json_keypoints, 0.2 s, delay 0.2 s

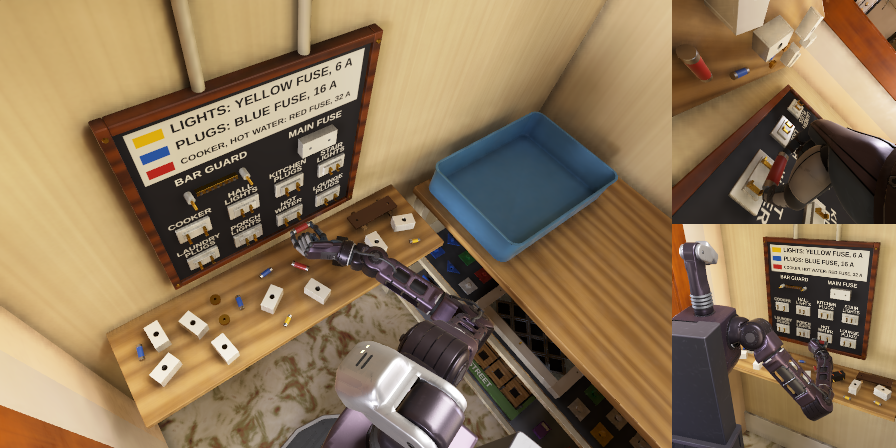R 494 -317 956, 97 -26 0, 26 97 -1, 27, tips 12 11 105, 12 65 105, 5 38 53, -8 35 47, -18 35 43. Base. Camera 95 136 1906, 31 -46 -83, -76 -65 8
{"arm": {"points": [378.1, -286.5, 955.7, 487.9, -340.3, 956.5, 500.2, -294.5, 956.0], "thumb": [11.6, 10.9, 104.6], "index": [11.8, 64.5, 105.1], "middle": [5.3, 37.5, 52.9], "ring": [-8.0, 35.3, 46.9], "little": [-18.2, 34.7, 42.8]}, "base": [0.0, 0.0, 0.000]}

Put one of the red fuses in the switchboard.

{"arm": {"points": [381.8, -286.1, 955.7, 493.5, -332.6, 956.2, 501.9, -301.5, 955.9], "thumb": [15.5, 50.8, 90.6], "index": [19.3, 23.2, 86.3], "middle": [5.3, 37.0, 53.5], "ring": [-8.1, 35.1, 47.1], "little": [-18.0, 34.7, 42.8]}, "base": [0.1, 0.0, 0.000]}
